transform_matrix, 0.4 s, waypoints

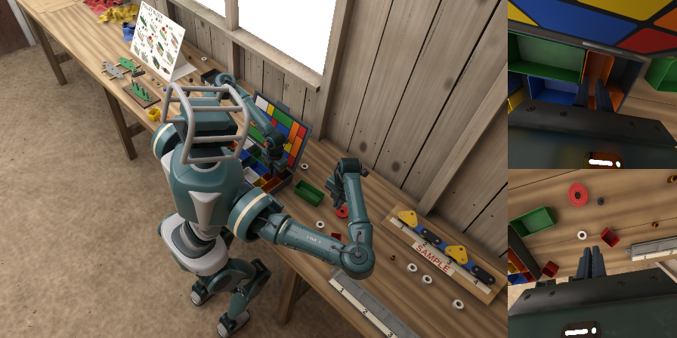R 349 -320 180, 0 -1 -100, 1 -100 1, 4. L 364 11 45, 0 0 -100, -1 -100 0, 13. Base. Camera -382 -656 1274, 44 46 -77, 73 -68 1
right matrix: 1.000 0.010 0.002 0.349 0.010 -1.000 -0.007 -0.320 0.002 0.007 -1.000 0.180; gripper: 0.004
left matrix: 1.000 -0.010 0.001 0.364 -0.010 -1.000 -0.001 0.011 0.001 0.001 -1.000 0.045; gripper: 0.013
base: 0.000 0.000 0.000

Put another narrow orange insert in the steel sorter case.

right matrix: 1.000 0.010 0.002 0.349 0.010 -1.000 -0.008 -0.320 0.002 0.008 -1.000 0.180; gripper: 0.007
left matrix: 1.000 -0.010 0.001 0.364 -0.010 -1.000 -0.001 0.011 0.001 0.001 -1.000 0.043; gripper: 0.008
